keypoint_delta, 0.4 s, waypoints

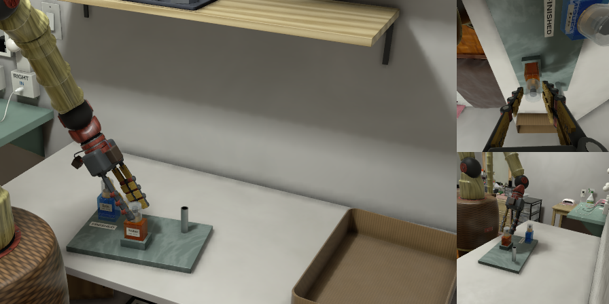R -216 865 1425, 50 84 -18, 34 0 94, 45. Camera 990, 1 44 90, 100 -3 0

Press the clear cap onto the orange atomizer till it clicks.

R499464501485502462512502538
